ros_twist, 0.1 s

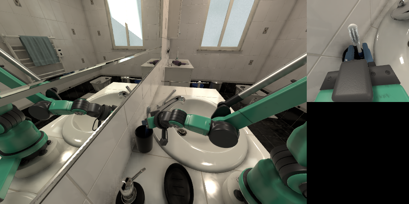R 353 129 127, 79 5 -61, -3 -99 -13, 22. Camera 75 289 411, 71 -48 -51, -56 -83 0

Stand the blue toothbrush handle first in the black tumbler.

twist: {linear: {x: 0.000, y: 0.000, z: 0.000}, angular: {x: 0.00, y: 0.00, z: 0.00}}
gripper: {position: 0.026}
